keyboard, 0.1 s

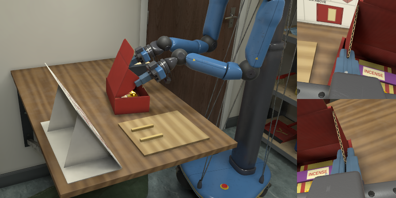R -86 591 1559, -85 47 -22, -24 3 97, 6. L -20 593 1352, -83 47 -31, -37 -3 93, 2. Base. Camera 738, 2 44 90, 100 -5 0

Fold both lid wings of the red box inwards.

R> d3 f6 w1 k1 j4 x6 L> d3 f6 k2 e1 j3 x2
